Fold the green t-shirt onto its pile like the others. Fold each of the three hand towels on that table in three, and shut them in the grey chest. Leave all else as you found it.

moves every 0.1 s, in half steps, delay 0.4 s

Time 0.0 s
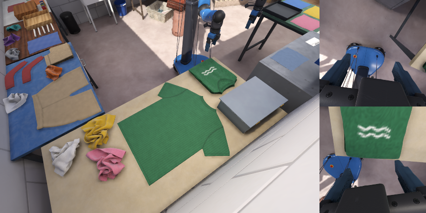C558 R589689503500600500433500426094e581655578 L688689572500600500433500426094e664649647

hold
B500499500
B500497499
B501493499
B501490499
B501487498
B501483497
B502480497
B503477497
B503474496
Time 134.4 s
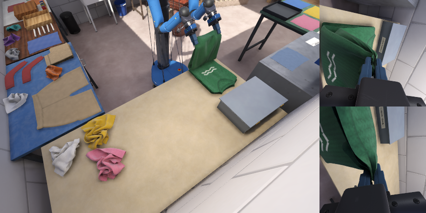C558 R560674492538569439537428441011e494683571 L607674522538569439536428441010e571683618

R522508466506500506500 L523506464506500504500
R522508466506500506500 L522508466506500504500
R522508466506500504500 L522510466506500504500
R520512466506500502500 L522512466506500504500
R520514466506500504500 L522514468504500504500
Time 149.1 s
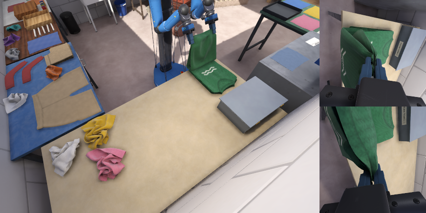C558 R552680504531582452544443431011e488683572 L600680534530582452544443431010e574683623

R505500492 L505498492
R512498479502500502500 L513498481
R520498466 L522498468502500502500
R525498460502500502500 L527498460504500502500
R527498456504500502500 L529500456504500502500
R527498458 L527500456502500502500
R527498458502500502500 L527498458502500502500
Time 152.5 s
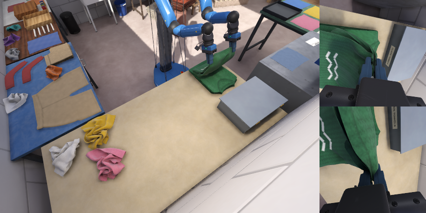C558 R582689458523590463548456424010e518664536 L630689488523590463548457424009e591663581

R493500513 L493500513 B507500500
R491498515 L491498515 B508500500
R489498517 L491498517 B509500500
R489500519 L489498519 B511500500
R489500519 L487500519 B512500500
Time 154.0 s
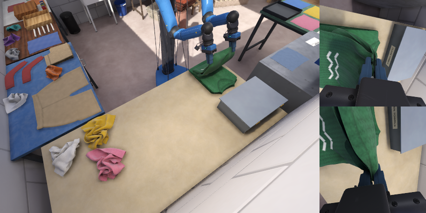C558 R582688458523590463548456424010e520672532 L629688488523590463548456424009e595672578

R482500529 L482500529 B517500500
R482498529 L482498529 B517500500
R482498529 L482498529 B516500500
R482500529 L482500529 B516500500
R482500527 L482500527 B516500500
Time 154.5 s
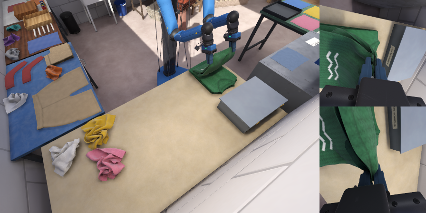C558 R582689458523590463548456424010e520676530 L630689488523590463548456424009e597675576

R484500525 L484500527 B516500500
R484500525 L486500525 B515500500
R484498525 L486500525 B514500500
R486498523 L486498523 B514500500
R486498523 L484498523 B513500500
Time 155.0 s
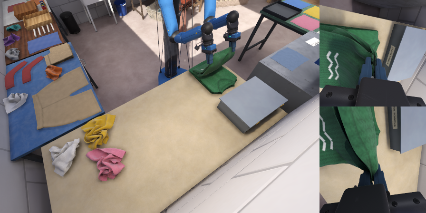C558 R582689458523590463548456424010e520679527 L630688488523590463548456424009e599678575

R486500521 L486498521 B512500500
R487500519 L488500521 B511500500
R489498519 L489500519 B511500500
R489500517 L491500517 B510500500
R491500515 L491500515 B509500500
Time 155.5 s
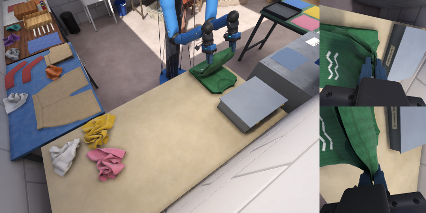C558 R582689458523590463548456424010e520680526 L629688488523590463548456424009e600680574

R493500513 L493498513 B507500500
R493498511 L493498511 B506500499
R493498509 L493498509 B505500500
R494500506 L495498508 B504500500
R498500504
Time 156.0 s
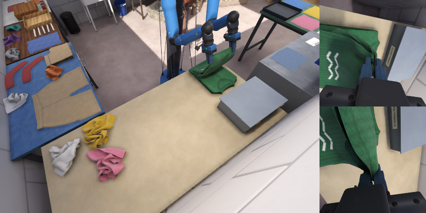C558 R582689458523590463548456424010e520681524 L630688488523590463548456424009e602681574

hold
R498498502 L498500502
hold
hold
hold
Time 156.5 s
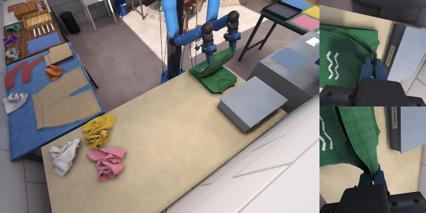C558 R582689458523590463548456424010e520682524 L630688488523590463548457424009e602681573

hold
hold
R500500500 L500500500
R504504494502500502500 L504504494502500502500
R509510485504500504500 L509510485504500504500
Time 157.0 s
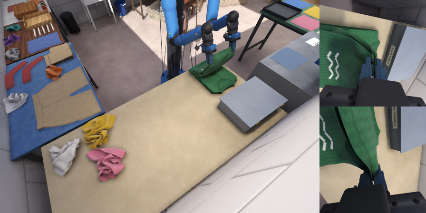C558 R581688458523590463548456424010e520682524 L629688488523590463548456424009e602681574

R514520477508500503500 L516520477508500503500
R518526471510500505500 L520526470510500505500
R520528466511500507500 L520528468511500507500
R520528468511500507500 L520528468511500507500
R518528473510500505500 L518528471508500505500
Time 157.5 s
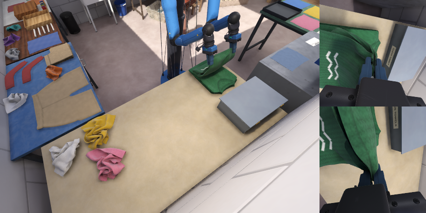C558 R583691455521592466549460423010e523681521 L631691485521592466549460422009e603681570

R518530473510500505500 L518530475508500505500
R518530473510500505500 L518532475510500505500
R516532475508500505500 L516532473510500505500
R516534475508500505500 L516532473509500507500
R516534473509500507500 L518534475509500507500
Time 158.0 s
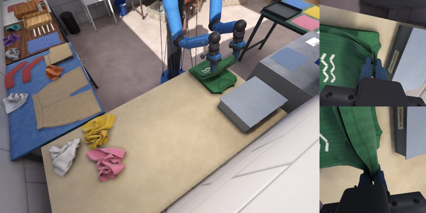C558 R588699447516595475551470419010e528678514 L636699477516595475551470419009e607678562

R516534475511500507500 L516534477508500505500
R514536477510500505500 L514534477508500505500
R514536477508500505500 L514536477508500505500
R514536477508500505500 L514536477508500505500
R514536477508500505500 L514536477508500505500
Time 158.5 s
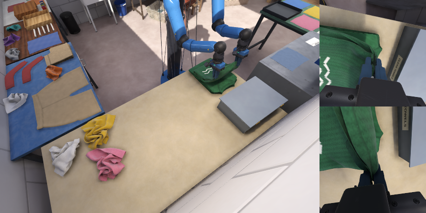C558 R593709439509598485553483417010e536673505 L641709469510598485552482417009e612672552

R514536477508500505500 L516538477508500505500
R514538477508502505500 L514538477508500505500
R514538479506502506500 L512538479508500505500
R511538481506500504500 L513538481506500506500
R509540485506500504500 L511538485506500504500
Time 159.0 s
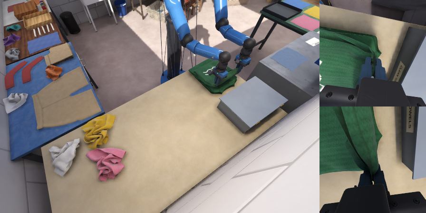C558 R597720433504600494554493416010e542666496 L645720463504600494553493416009e616665542

R507534489506500504500 L507532489504500504500
R504522494 L504524494502500502500
R502510498 L502512498
R500504500500500500500
hold
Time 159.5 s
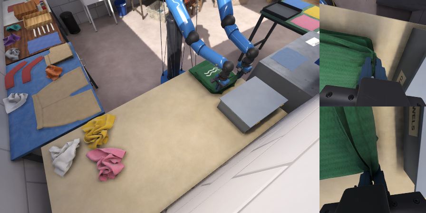C558 R601731428499600501553501415010e550655486 L648731458499600501553501415009e621654531

L500500502502500500500
R500500500
hold
L500502500
hold
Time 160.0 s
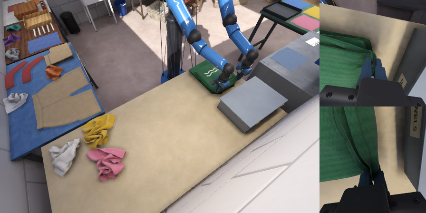C558 R601732428499600502553502415010e551653485 L649732458499600501553502415009e622653529

hold
R502500500496500498509 L500500498496500498500
R502500496492500495510 L502500496492500495510
R502500496492500495508 L504500496492500495509
R504498494492500495517 L504498496492500495518
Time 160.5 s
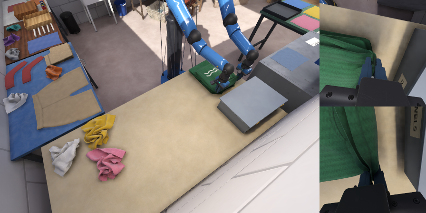C558 R601732428499600502553502415010e551653485 L649732458499600502553502415009e622652529

R505498492492500495500 L505498492492500495500
R507498489492500495518 L505500490492500495517
R509496485492500495500 L509496485489500493500
R509496485492500495500 L511494485489500493500
R511490483489500493500 L511490485489500493500
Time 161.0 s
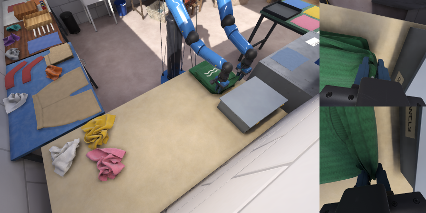C558 R601732426504600495553494416019e548657488 L649732457503600495553494416019e620657533

R511480485487500493500 L511480485489500493500
R505462492 L505462490
R502446498 L502446498
R498440502 L498440502502500502500
R496444506504500502500 L496444506
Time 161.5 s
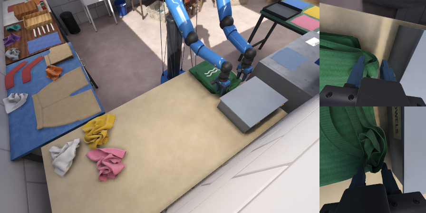C558 R604729422510598485553482417037e547660490 L652729452510598485552482417036e619660536

R495458508 L495458508502500502500
R491470513502500502497 L491474515504500502497
R484482523502500502500 L484480523
R478482532502500502496 L476482532502500502500
R469486544502500502500 L469484544
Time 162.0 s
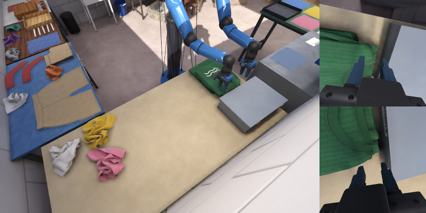C558 R604715422510598485553482417037e546661491 L652715453509598485553482417036e619661537

R464486553502500502497 L464486553
R459490561 L458490559502500502500
R457494563502500502500 L457494563504500502497
R462498555 L462498555
R473498540 L473500540
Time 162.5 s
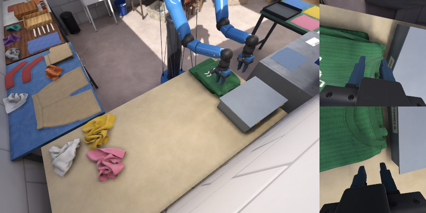C558 R597711432508599487553485417031e540668499 L645711463508599486553484417033e615668545

R486500521 L486500521
R496502506
hold
hold
R495506510502500502500 L493506511502500502500
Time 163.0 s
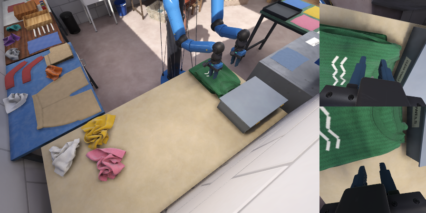C558 R589709445508599487553485416031e533675508 L636710475508599488553485416030e610674555

R488514525504500502500 L484514523
R483522539504500502500 L475522534504500502500
R480528550506500504500 L469528542506500504500
R478530552506500504500 L465532545506500506500
R476532552506500504500 L465532545506500504503
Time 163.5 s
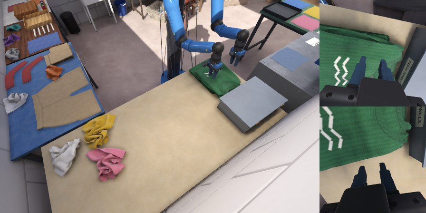C558 R588712447507599489553487416031e531676510 L635711477507599489553487416030e609676557

R476532552506500504500 L467532545506500504500
R478532552506500504503 L467532547506500506500
R478532554506500506500 L465532547506500506500
R478530552506500506500 L467530545506500504500
R481526542 L475526536
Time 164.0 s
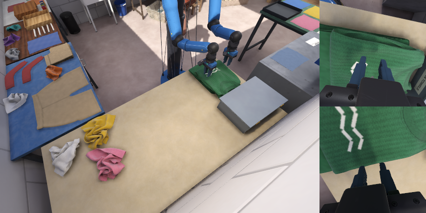C558 R581720461504600495553494416031e524680519 L626720489504600495553494416030e605680568

R486520529504500502500 L482518525504500502500
R493512515 L489512513
R498510504 L496510502
R502512500 L500514498
R500516500 L502516500
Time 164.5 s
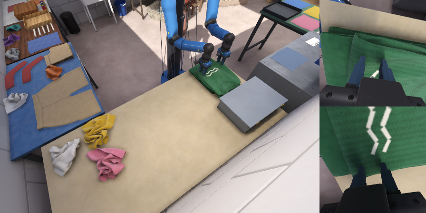C558 R576727473500600499553499415034e518682526 L618727500501600500553499415033e602682577

R500516500 L500516502
R500516500 L500516500
R500516500 L500516500
R500516500 L500514500
R500512500 L500512500
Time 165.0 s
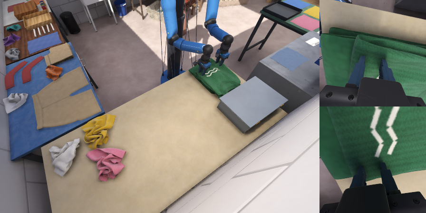C558 R576731474500600500553500415034e517683527 L618731500500600500553500415033e601682578

R500510500 L500510500
hold
hold
hold
R496502504 L498502504
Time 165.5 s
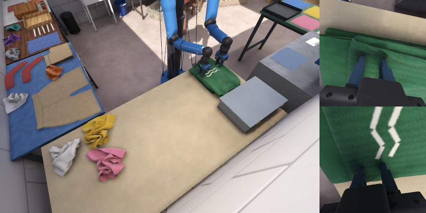C558 R576735474500600500553500415034e517683527 L618735500500600500553500415033e601682578

R495502508 L495502508
R491502515 L491502515
R487502519 L488502521
R486500521 L486502523
R486500521 L486502521
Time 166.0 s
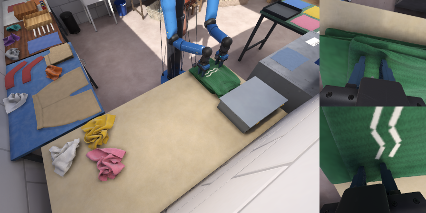C558 R576735474500600500553500415034e517683527 L618735501500600500553500415033e601682578

R489502517 L489502517
R491502513 L493502513
L495502508
hold
hold
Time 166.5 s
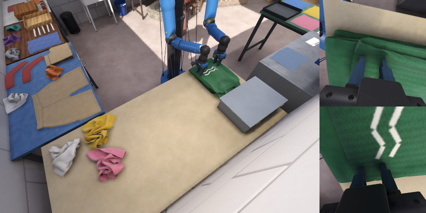C558 R573735479500600500553500415034e512683531 L614735506500600500553500415033e600683584

hold
R502502498 L502500498
R505502492 L505500492
R509500485 L511502485
R514500479 L515502481
R516502475 L514500477
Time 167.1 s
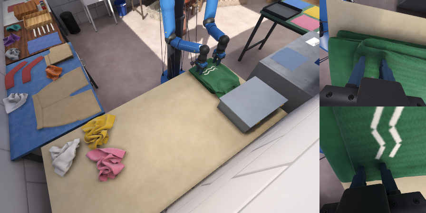C558 R572735480500600500553500415034e512683532 L614735506500600500553500415033e600683584

R514500475 L514500477
R511500481 L513502481
R509500487 L509502485
hold
R502502498
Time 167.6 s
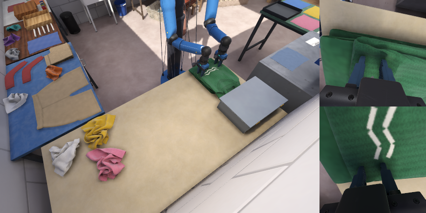C558 R575735475500600500553500415034e516683528 L617735501500600500553500415033e601683579

hold
hold
R502492498 L502492498
R500484500500500500503 L500484500500500500503
R498482504 L498482502498500500500
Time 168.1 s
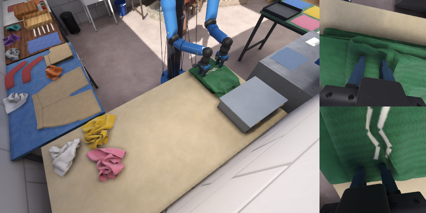C558 R576735473500600500553500415034e518682527 L618735500500600500553500415033e602682577

R495484508498500498504 L494484506496500498505
R491490513494500496500 L489490515494500496500
R487496519492500495500 L486496521494500494505
R486498525492500495500 L482498525492500495500
R484500527492500495500 L478500528492500495500
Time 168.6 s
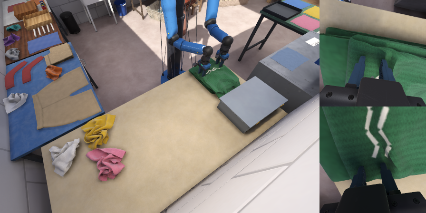C558 R576732474501600499553499415038e517683527 L618732500501600499553499415034e601682579

R484500527490500495500 L478500530492500495500
R484500527492500495504 L480500528492500495503
R488500521491500493500 L486500521492500495500
R491502515492500495500 L489502515492500495500
R493510509494500496500 L493512509494500496500
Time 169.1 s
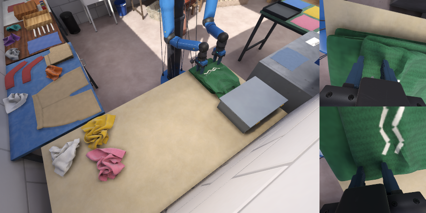C558 R572731480505599491553489416038e508684536 L613731507506599491553489416039e599684590

R496520504 L496520504496500498500
R500524502498500498500 L500522502
R500520500 L500520500
R500512500 L500512500
hold
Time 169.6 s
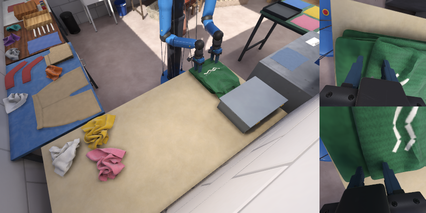C558 R570733484510598485552482417042e501683541 L610733511510598484552482417042e598684599

hold
hold
R500500498500500500493 L502500498498500498493
R502500498498500498486 L502500496496500498486
R504500496496500496500 L502500494496500496500
